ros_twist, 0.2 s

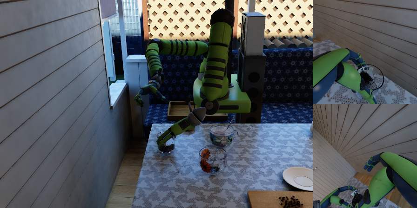R 376 514 179, -42 85 -31, 88 46 9, 112, tips 15 -22 143, 23 104 144, 6 104 144. L 305 682 63, 48 -38 -79, -62 -79 0, 81, tips 14 10 145, 23 -86 144, 6 -86 145. Camera 201 1884 724, 11 -92 -37, -99 -10 -5

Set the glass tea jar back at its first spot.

right_twist: {linear: {x: 0.000, y: 0.000, z: 0.000}, angular: {x: 0.00, y: 0.00, z: 0.00}}
right_gripper: {position: 0.112}
right_thumb: {thumb_x: 0.000, thumb_y: 0.000, thumb_z: 0.000}
right_index: {index_x: 0.000, index_y: 0.000, index_z: 0.000}
right_middle: {middle_x: 0.000, middle_y: 0.000, middle_z: 0.000}
left_twist: {linear: {x: 0.030, y: 0.160, z: 0.047}, angular: {x: -0.01, y: 0.01, z: 0.47}}
left_gripper: {position: 0.065}
left_thumb: {thumb_x: 0.000, thumb_y: 0.000, thumb_z: 0.000}
left_index: {index_x: 0.000, index_y: 0.000, index_z: 0.000}
left_middle: {middle_x: 0.000, middle_y: 0.000, middle_z: 0.000}
